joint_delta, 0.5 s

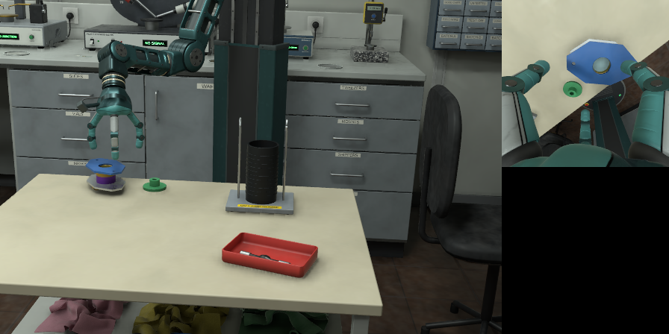R joints 13 21 82 31 -77 129, 540 -52 121, 0 1 -100, -80 -61 0, 120, tips 0 -69 152, 59 34 153, -59 34 153. Torso joints 713. Base. Camera 1868 1031 602, -85 -44 -30, -46 89 3

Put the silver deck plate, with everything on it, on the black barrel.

R543528432497544486501t500500500i501501500m499500500 B500500500
